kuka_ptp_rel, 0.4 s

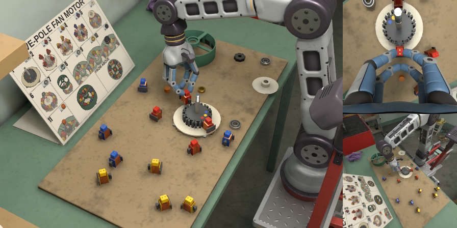R joints -5 9 99 9 85 -57, 730 70 89, -23 13 -97, 50 87 0, 9, tips 18 -12 147, 18 13 146, -18 7 144, -18 -5 144. Torso joints 138. Base. Camera 240 1013 1005, 35 -63 -70, -88 -48 -1

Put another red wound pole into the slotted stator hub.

PTP_REL {A1 -0.18, A2 0.58, A3 1.42, A4 -0.26, A5 -1.53, A6 -0.47}
GRIP(0.0)
